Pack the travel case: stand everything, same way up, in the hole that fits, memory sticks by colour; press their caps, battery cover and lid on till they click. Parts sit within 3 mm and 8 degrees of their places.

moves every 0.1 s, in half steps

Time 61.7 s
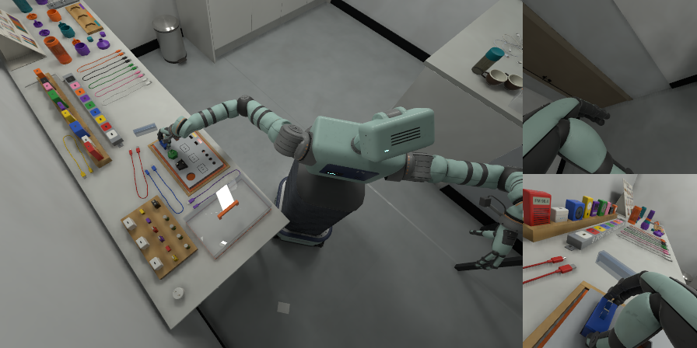C563 R403744409470592474434499575041t513512605i520566605m505566606e498707437 L678678281500600500518500598081t513510603i518411604m503410605e732676340

Ri500502500m500502500
R502494501t500499500i500502500m500502500
Rt500498500i500502500m500502500
R500494500t500494500i500505500m500505500
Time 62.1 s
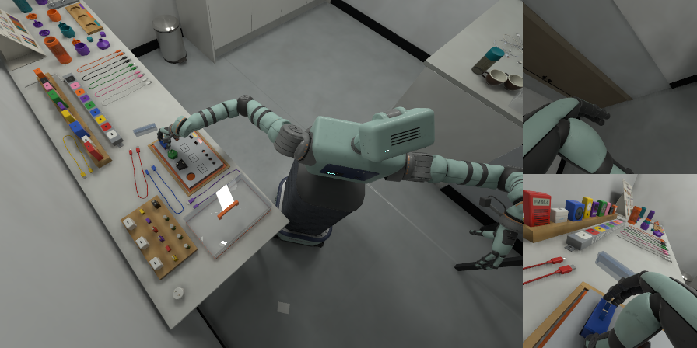C563 R403744409470592474434499575046t513510605i520568605m505568606e498706437 L678678281500600500518500598081t513510603i518411604m503410605e732676340

R500490500502500500500t500491500i500508500m500508500
R500482500506500492500t500493500
R500474500511500487500
R498468500516500482500
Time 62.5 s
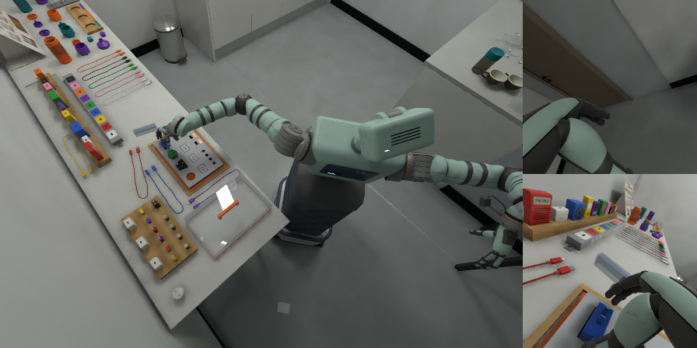C563 R403741409474594478434499575061t513502605i520576605m505576606e496703437 L678678281500600500518500598081t513510603i518411604m503410605e732676340

R498462499519500477500
R497458497521500477500e461466472
R498458499521500477500e461484466
R498464499518500479500e466480469
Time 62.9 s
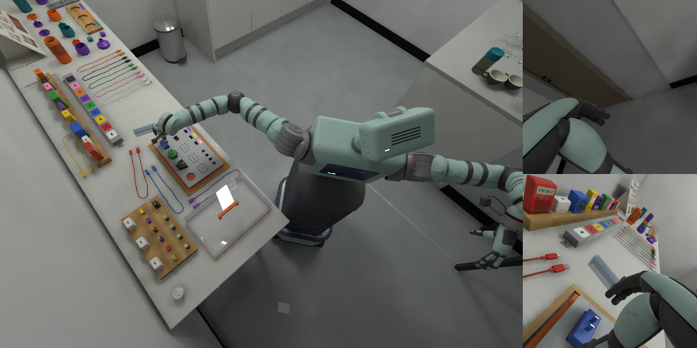C563 R403733409492599493434500575062t513502605i520576605m505576606e487695431 L678678281500600500518500598081t513510603i518411604m503410605e732676340

R498472499515500484500e474476475
R500482500508500490500
hold
hold
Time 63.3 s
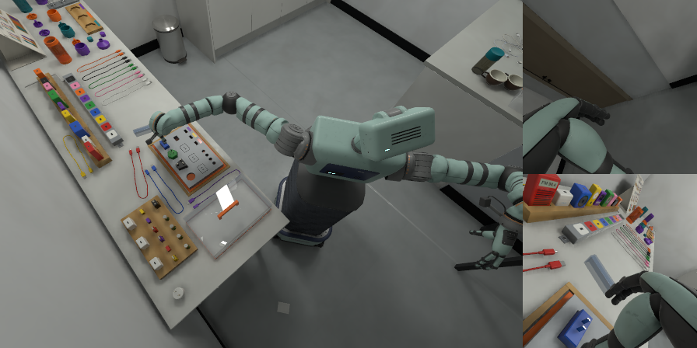C563 R403729409500600500433500575062t513502605i520576605m505576606e484692428 L678678281500600500518500598081t513510603i518411604m503410605e732676340

hold
Re500512498
Re500540492
Re497554486
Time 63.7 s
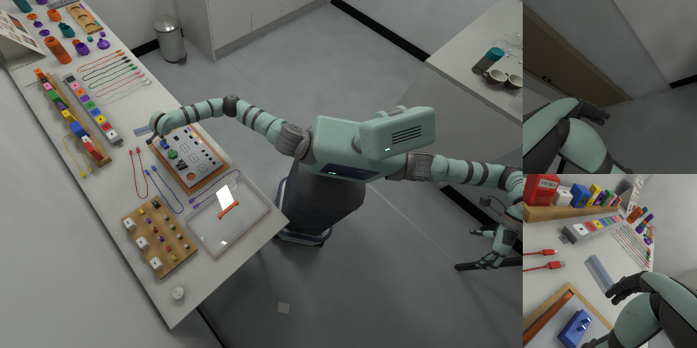C563 R403729409500600499433500575062t513502605i520576605m505576606e484696427 L678678281500600500518500598081t513510603i518411604m503410605e732676340

Re499560480
Re497546480
hold
hold
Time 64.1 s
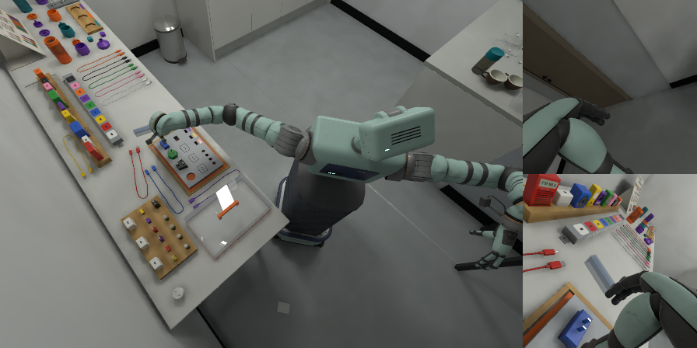C563 R402729409500600499433500575062t513502605i520576605m505576606e483705423 L678678281500600500518500598081t513510603i518411604m503410605e732676340

hold
hold
hold
R508496480500498500500t500499500i500501500m500501500
R512496456500494500500
